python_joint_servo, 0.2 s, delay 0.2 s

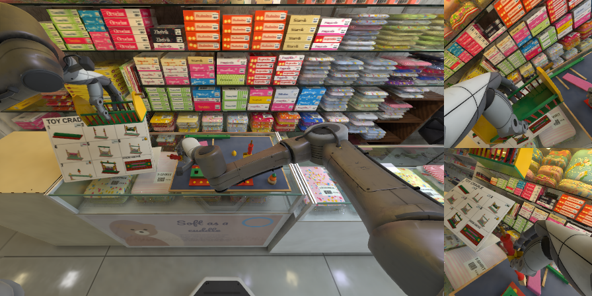R joints 75 28 -92 116 3 -65 107, 566 165 1027, 28 37 -89, 83 38 42, 13, tips 16 36 134, 26 65 135, 7 66 135, -11 46 60. L joints 53 80 -23 128 73 -94 60, 577 361 1236, -1 0 -100, -100 -9 1, 50, tips 13 -17 134, 26 -87 135, 7 -81 135, -11 -47 60. Torso joints 776. Base. Head 0 43. Camera 139 3 1480, 73 0 -68, 0 -100 0
right.servo_j([1.305, 0.486, -1.602, 2.021, 0.060, -1.142, 1.869])
right.gripper.move(0.013)
right.move_thumb(0.016, 0.036, 0.134)
right.move_index(0.026, 0.065, 0.135)
right.move_middle(0.007, 0.066, 0.135)
right.move_ring(-0.011, 0.046, 0.060)
left.servo_j([0.916, 1.401, -0.404, 2.234, 1.275, -1.635, 1.050])
left.gripper.move(0.050)
left.move_thumb(0.013, -0.017, 0.134)
left.move_index(0.026, -0.087, 0.135)
left.move_middle(0.007, -0.081, 0.135)
left.move_ring(-0.011, -0.047, 0.060)
torso.move(0.776)
base.move(0.000, 0.000, 0.000)
head.move(0.000, 0.749)

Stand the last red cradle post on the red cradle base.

right.servo_j([1.201, 0.481, -1.515, 2.095, 0.027, -1.293, 2.060])
right.gripper.move(0.000)
right.move_thumb(0.018, 0.053, 0.129)
right.move_index(0.025, 0.057, 0.132)
right.move_middle(0.006, 0.058, 0.132)
right.move_ring(-0.011, 0.046, 0.061)
left.servo_j([0.917, 1.401, -0.404, 2.234, 1.276, -1.636, 1.050])
left.gripper.move(0.036)
left.move_thumb(0.010, -0.031, 0.132)
left.move_index(0.026, -0.077, 0.134)
left.move_middle(0.007, -0.080, 0.135)
head.move(0.003, 0.749)
